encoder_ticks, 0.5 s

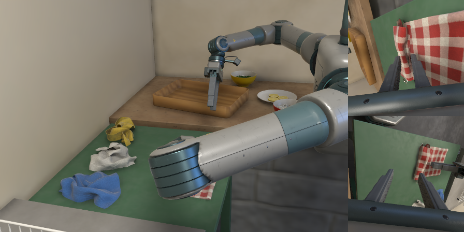R joints 94 71 -96 120 -65 62 -138, 489 -258 160, 0 57 -82, 0 82 57, 60. L joints 84 42 -113 116 -76 18 -126, 502 -2 43, 0 -80 -60, 0 60 -80, 24. Torso joints 744. Base. Camera 241 1066 694, 27 -88 -39, -96 -28 -4
3121,2860,954,3413,1310,2758,473,60,3006,2524,761,3372,1179,2249,614,24,744,0,0,2048

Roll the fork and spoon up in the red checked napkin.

3122,2860,954,3413,1310,2759,474,60,3134,2479,686,3404,1083,2285,803,24,744,0,0,2048
